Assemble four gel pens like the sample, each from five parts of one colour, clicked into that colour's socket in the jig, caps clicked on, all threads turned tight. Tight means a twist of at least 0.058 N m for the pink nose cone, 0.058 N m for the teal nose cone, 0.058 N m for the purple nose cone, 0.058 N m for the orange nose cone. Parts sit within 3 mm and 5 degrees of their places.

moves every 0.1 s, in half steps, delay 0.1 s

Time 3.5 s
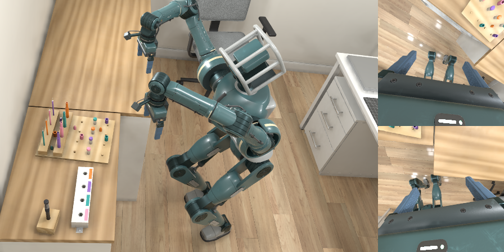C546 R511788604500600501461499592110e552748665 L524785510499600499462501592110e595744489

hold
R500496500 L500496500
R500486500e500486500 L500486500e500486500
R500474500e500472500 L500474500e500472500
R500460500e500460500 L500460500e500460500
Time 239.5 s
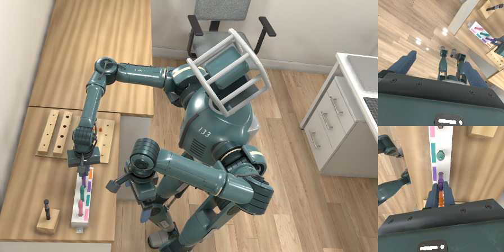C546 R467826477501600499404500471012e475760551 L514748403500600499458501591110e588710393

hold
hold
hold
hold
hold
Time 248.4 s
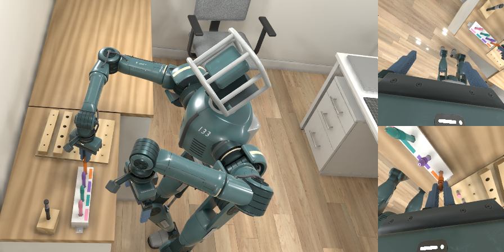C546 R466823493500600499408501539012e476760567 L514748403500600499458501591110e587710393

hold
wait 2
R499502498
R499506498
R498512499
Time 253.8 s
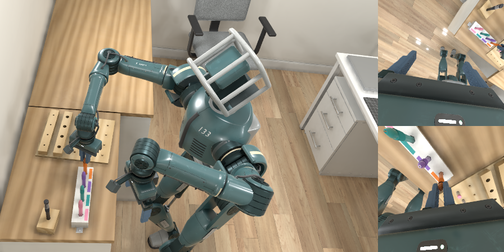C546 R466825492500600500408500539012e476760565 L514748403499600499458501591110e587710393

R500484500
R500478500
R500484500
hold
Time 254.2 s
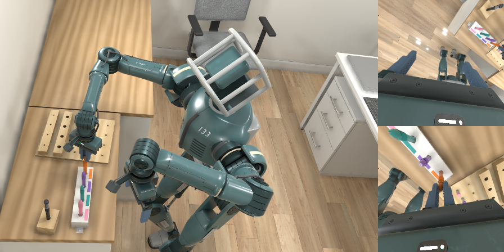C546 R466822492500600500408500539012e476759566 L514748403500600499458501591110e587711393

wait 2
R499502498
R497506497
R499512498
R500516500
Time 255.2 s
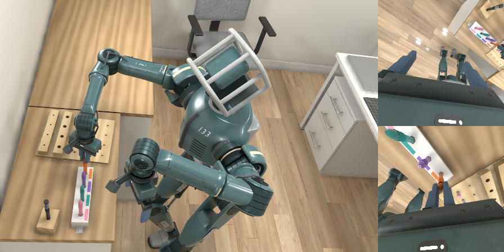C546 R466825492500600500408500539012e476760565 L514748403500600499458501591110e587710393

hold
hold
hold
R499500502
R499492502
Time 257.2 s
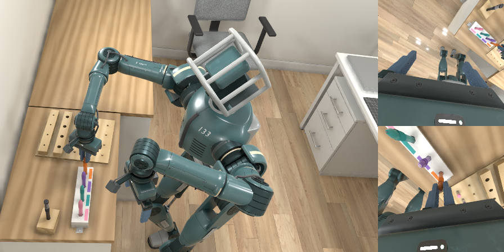C546 R466824492500600500408500539012e476759565 L514748403500600499458501591110e587710393

R500510500
R500508500
hold
hold
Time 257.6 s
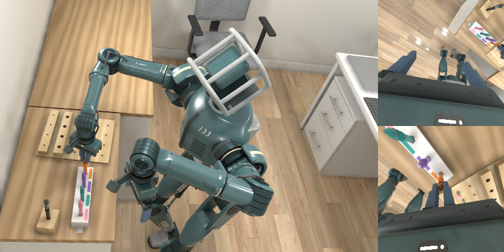C546 R466825492500600500408500539012e476759565 L514748403499600499458501591110e587710393

R500500500
R500490500
R500476500
R500466500
R500470500
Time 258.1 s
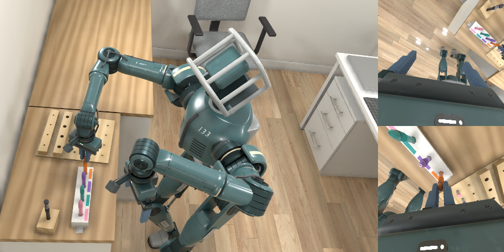C546 R466822492500600500408500539012e476759565 L514748403500600499458501591110e587710393

R500480500
R498488499
R500496500
hold
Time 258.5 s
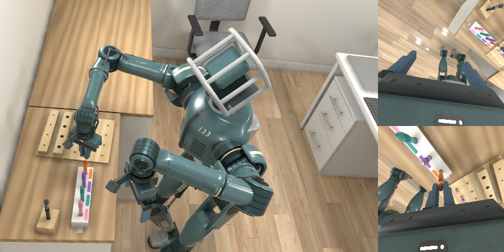C546 R466818492500600500408500539012e476757566 L514748403500600499458501591110e587710393

hold
R500518500
R501532502
R501532502
R500520500
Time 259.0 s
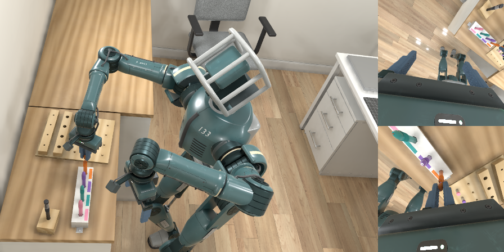C546 R466821492500600500408500539012e476758566 L514748403500600499458501591110e587710393

R500514500
R500510500
R500510500
R500510500
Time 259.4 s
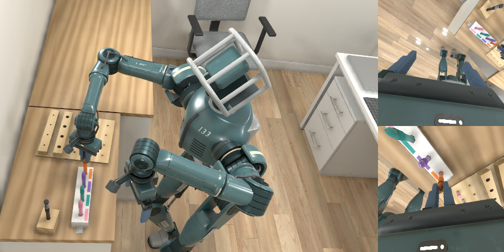C546 R466825492500600500408500539012e476760566 L514748403500600499458501591110e587710393

hold
hold
R499504502499548498500
R498502501499598498500e500498500
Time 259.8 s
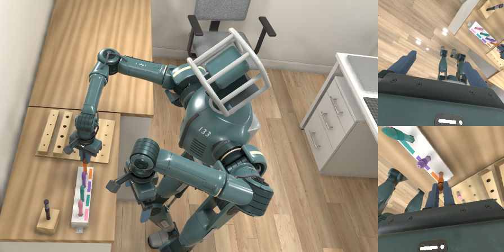C546 R466826492500600500408500539012e476760565 L514748403500600499458501591110e587710393

R498502501500622500500
R500502500500622500500
R500502500500624500500
R500502500500622500500e500496500 Le499500502
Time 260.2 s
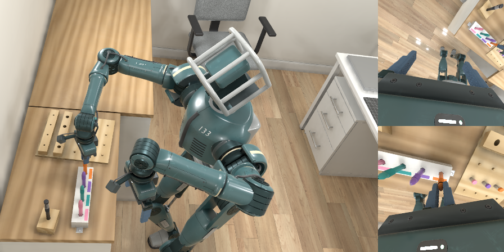C546 R466826493500600500462500592012e476760566 L514748403499600499458501591110e588710393

R500502500500622500500
R500502500500624500500
R500502500500622500500
R500502500500622500500e501496504
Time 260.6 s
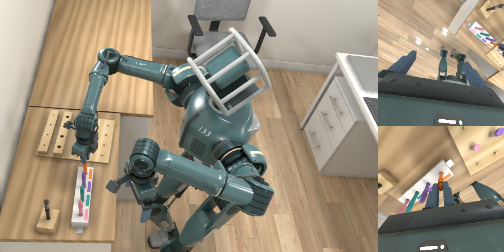C546 R466826493500600500548500588012e476760566 L514748403500600499458501591110e588710393

R502502501500624500500
R502502501500622500500
R500502500500624500500
R500502500500622500500e500498500
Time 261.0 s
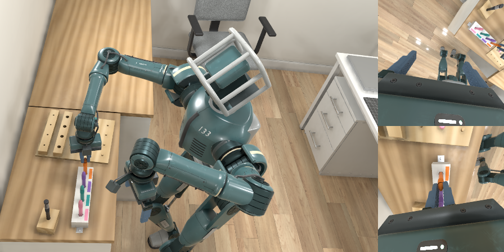C546 R466826493500600500598500518012e476759566 L514748403500600499458501591110e588710393

R500502500500622500500
R500502500500622500500
R500502500500622500500e501494498
R500502500500622500500
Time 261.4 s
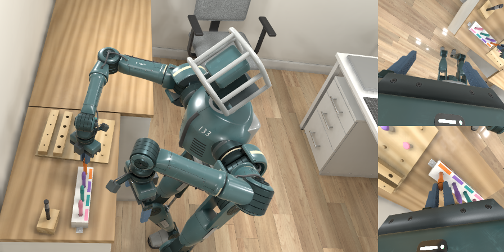C546 R466826493500600500576500435012e476759566 L514748403499600499458501591110e588710393

R501502498500622500500
R500502500500624500500
R500502500500624500500
R500502500500624500500
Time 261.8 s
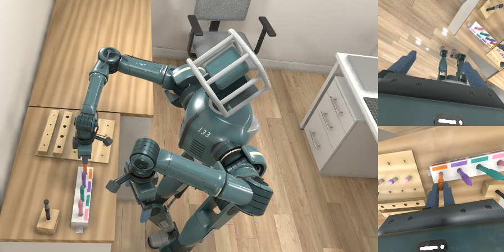C546 R466826493500600500499500400012e476758565 L514747403499600499458501591110e587711393

R500502500500622500500
R498502499500622500500e499496496
R498502499500622500500
R498502499500614500500
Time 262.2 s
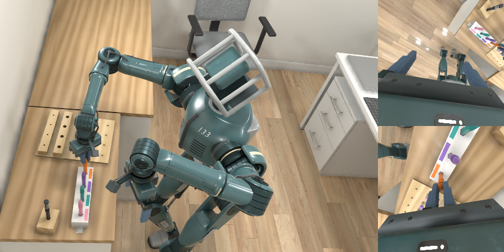C546 R466826493500600500421500439012e476758566 L514748403500600499458501591110e587710393

R500502500500574500500
R500502500500530500500
hold
hold
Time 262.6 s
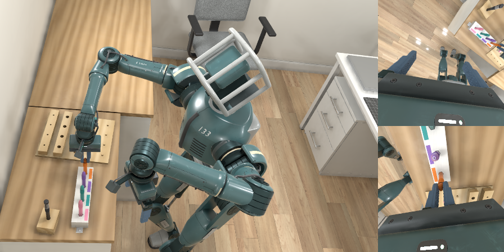C546 R466826493501600500401500489012e476758565 L514748403500600499458501591110e588710393

R500502500500500500510
R500502500500500500509
hold
R500500500500498500500
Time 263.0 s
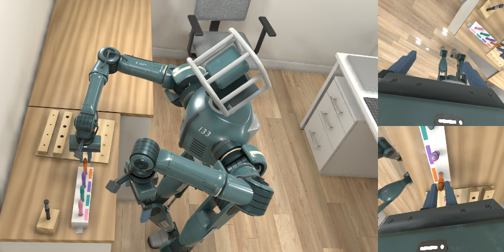C546 R466826493501600500401501490021e476758565 L514748403500600499458501591110e588710393

R500500500500490500500
R500498500500450500500
R500498500500406500500e501492498
R500498500500382500500
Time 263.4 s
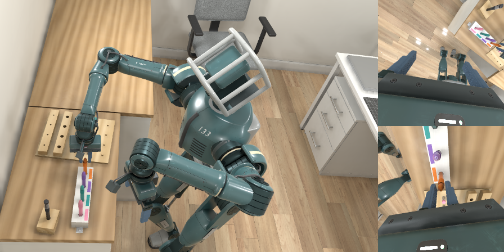C546 R466826493501600500403501475021e476759565 L514748403500600499458501591110e588710393

R500498500500376500500
R500498500500376500500
R500500500500376500500
R500500500500378500500
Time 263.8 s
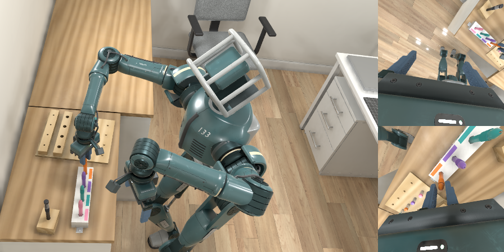C546 R466826493501600500457500410021e476758565 L514747403500600499458501591110e587711393

R500500500500376500500e500498500
R500500500498376499500
R500500500498376499500
R499502502500378500500
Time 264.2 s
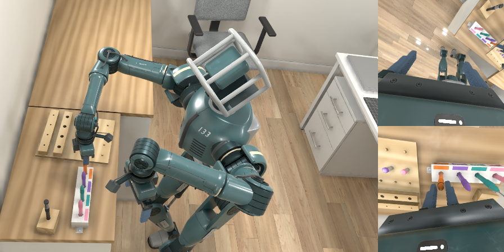C546 R466826492500600500543500410021e476759565 L514748403500600499458501591110e587710393

R500502500500380500500
R500500500500376500500e500500500
R500498500500376500500
R500498500500376500500
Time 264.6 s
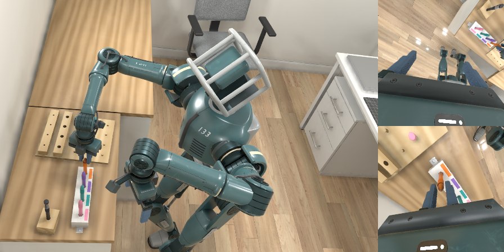C546 R466826493501600500597499476021e476760566 L514748403500600499458501591110e587710393

R501500498500378500500
R500500500498378499500e500500500
R500500500500376500500
R500500500500376500500
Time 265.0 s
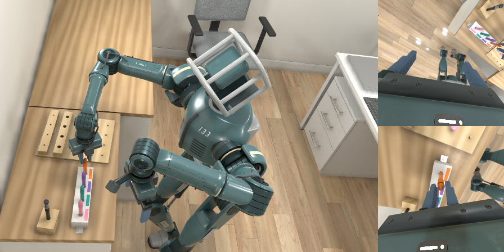C546 R466826493501600500580500560021e476760566 L514748403500600499458501591110e588710393

R501502498500376500500
R500502500500378500500e500498500
R499500502500388500479
R500500500500426500500
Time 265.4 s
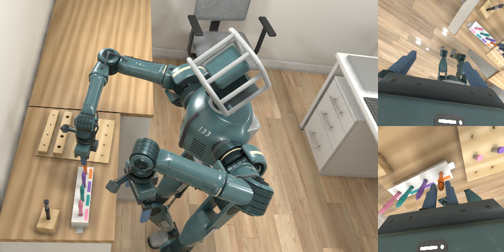C546 R466826493500600500503500600021e476760566 L514748403500600499458501591110e588710393

hold
R500500500
R500500500500508500500
R500502500500548500500
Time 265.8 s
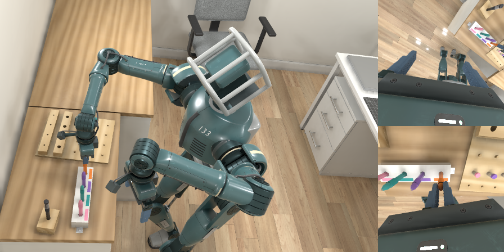C546 R466826493500600500471500596012e476760566 L514748403500600499458501591110e588710393

R500502500500594500500
R500502500500618500500e501496498
R500502500500622500500
R500502500500622500500
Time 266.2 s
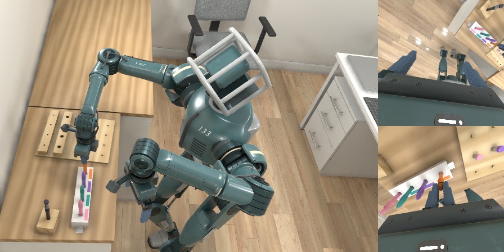C546 R466826493500600500527500596012e476760566 L514748403500600499458501591110e588710393

R500502500500622500500
R500502500500624500500
R500502500500622500500e500494500
R500502500500622500500
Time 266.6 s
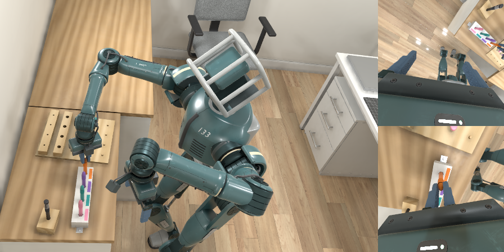C546 R466826493500600500592500540012e476760565 L514747403499600499458501591110e587711393

R500502500500622500500
R500502500500622500500
R500502500500622500500
R500502500500624500500
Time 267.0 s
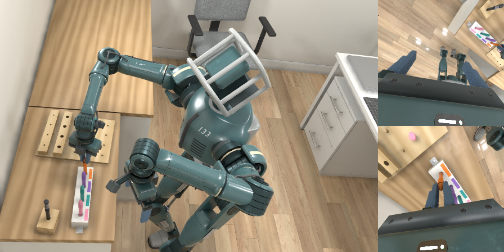C546 R466826493501600500589500455012e476759565 L514748403500600499458501591110e588710393

R500502500500624500500e500496500
R500502500500624500500
R500502500500622500500
R500502500500622500500
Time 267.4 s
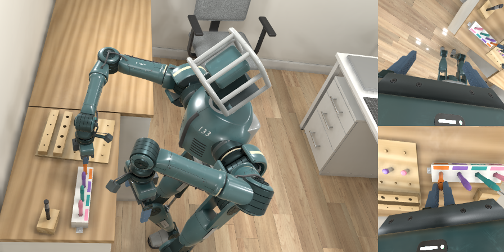C546 R466826493501600500520500402012e476759565 L514747403499600499458501591110e588710393

R500502500500624500500e501492498
R500502500500622500500
R500502500500622500500
R500502500500622500500
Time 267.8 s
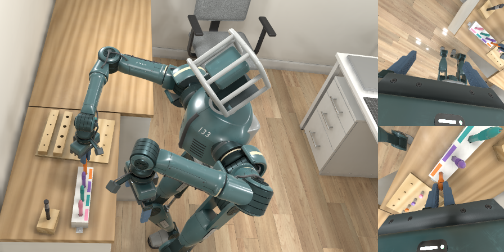C546 R466826493501600500445500416012e476758565 L514748403500600499458501591110e587711393

R500502500500616500500
R500502500500574500500
R500502500500528500500
hold
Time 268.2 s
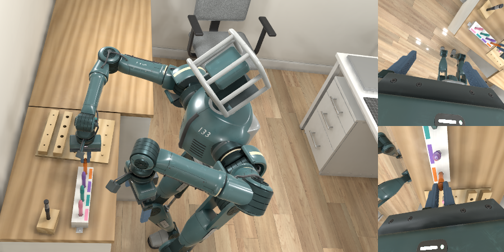C546 R466826493500600500401500484012e476758566 L514748403500600499458501591110e587711393

hold
R500502500500500500510
R500502500500500500509
hold
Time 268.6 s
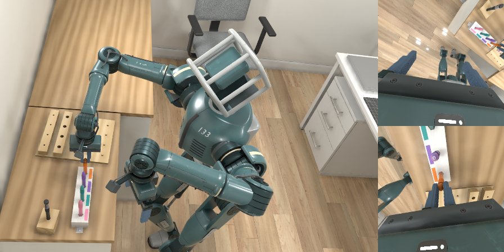C546 R466826493500600500401500489017e476758566 L514748403500600499458501591110e587711393

hold
R500500500500490500500
R500498500500450500500
R500498500500406500500
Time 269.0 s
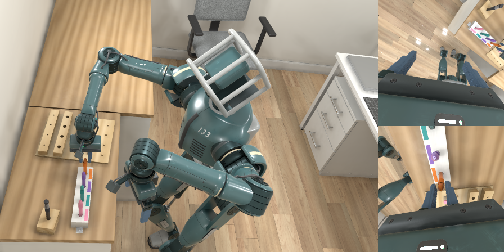C546 R466826493500600500401500487021e476758566 L514748403500600499458501591110e587711393

R500498500500382500500e500498500
R500500500500376500500
R500500500500378500500
R500502500500378500500
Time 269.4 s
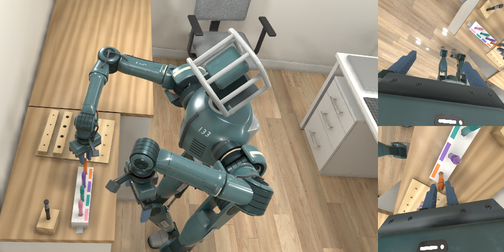C546 R466826493500600500438500422021e476758566 L514748403500600499458501591110e587710393

R498500499500378500500
R500500500500376500500e500498500
R500500500500376500500
R500500500500376500500
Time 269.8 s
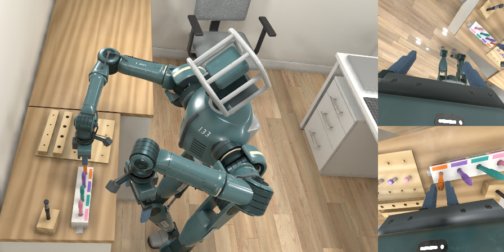C546 R466826493501600500521500402021e476759566 L514748403500600499458501591110e588710393

R500500500500378500500
R500500500500376500500
R500500500498376499500e501496504
R500500500498378499500
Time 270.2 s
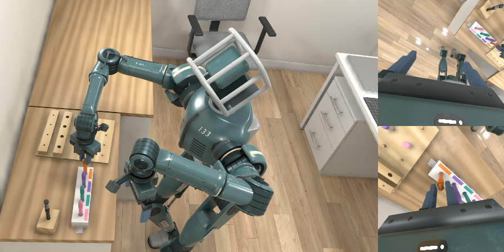C546 R466826493501600500589500455021e476760565 L514748403500600499458501591110e588710393

R500498500500376500500
R500500500500378500500
R498500499500376500500
R500500500500378500500
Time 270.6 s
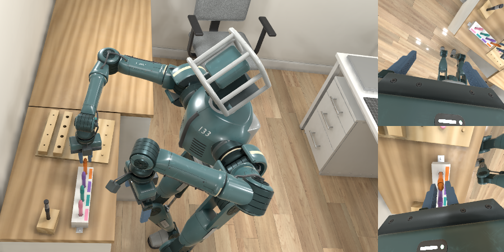C546 R466826493501600500595499531021e476760566 L514748403500600499458501591110e588710393

R500500500500378500500
R500502500500378500500e500496500 Le499500502
R500502500500378500500
R500500500500384500479
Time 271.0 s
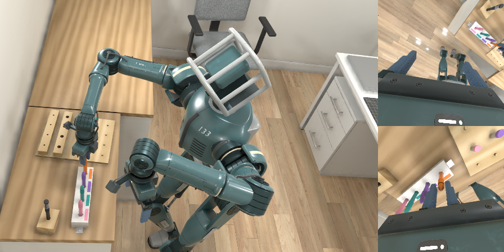C546 R466826493500600500525500597021e476760566 L514748403500600499458501591110e588710393

R500498500500424500500
hold
hold
R500500500500508500500
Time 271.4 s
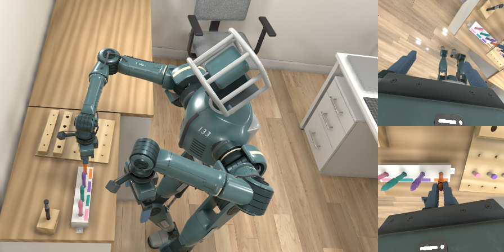C546 R466826493500600500471500596012e476760566 L514748403500600499458501591110e588710393

R500500500500550500500
R500502500500594500500
R500502500500618500500e500498500
R500502500500624500500
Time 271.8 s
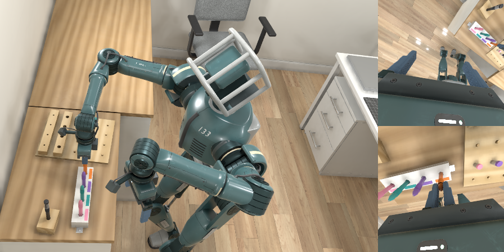C546 R466826493500600500504500600012e476760566 L514748403500600499458501591110e588710393

R500502500500624500500
R500502500500624500500e500496500 Le499500502
R500502500500622500500
R500502500500624500500
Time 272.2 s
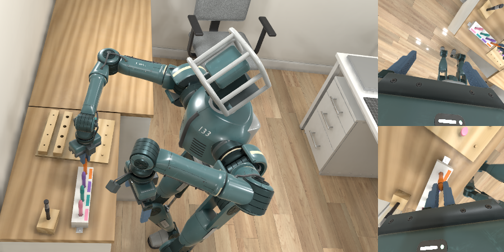C546 R466826493500600500580500560012e476760566 L514748403500600499458501591110e588710393

R500502500500624500500
R500502500500624500500
R500502500500624500500e500498500
R500502500500622500500
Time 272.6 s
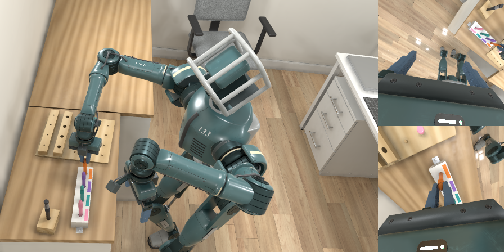C546 R466826493501600500597499475012e476760566 L514748403500600499458501591110e588710393

R500502500500624500500
R500502500500624500500e501494498
R500502500500624500500
R500502500500622500500
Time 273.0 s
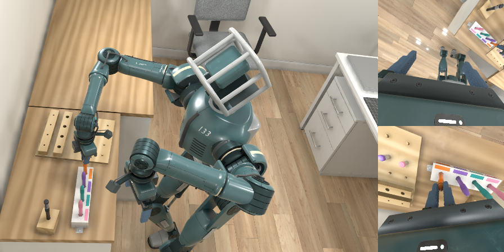C546 R466826493501600500541500409012e476759566 L514748403500600499458501591110e588710393

R500502500500622500500
R500502500500624500500
R500502500500624500500
R500502500500622500500
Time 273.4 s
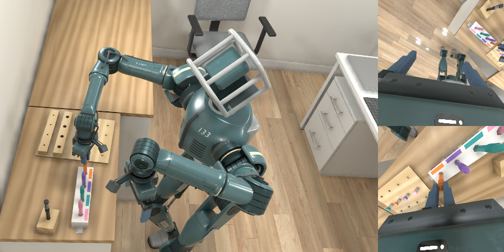C546 R466826493501600500455500411012e476759566 L514748403500600499458501591110e588710393

R500502500500622500500e500494500
R500502500500614500500
R500502500500574500500
hold
